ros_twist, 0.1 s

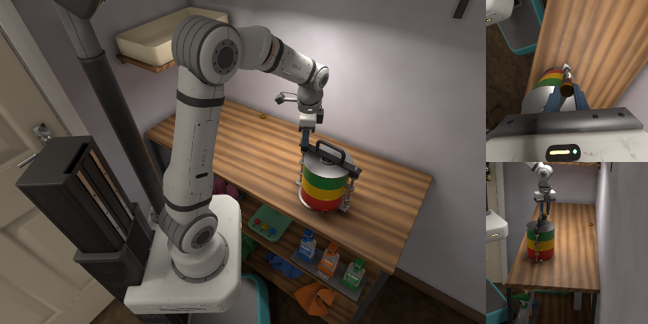R 394 320 218, 0 1 -100, 19 98 0, 25. Base. Camera 236 -379 810, -5 72 -70, 100 0 -7

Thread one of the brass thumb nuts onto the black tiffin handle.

twist: {linear: {x: 0.000, y: 0.000, z: 0.000}, angular: {x: 0.00, y: -0.01, z: -1.96}}
gripper: {position: 0.013}
cmd_vel: {linear: {x: 0.000, y: 0.000}, angular: {z: 0.00}}
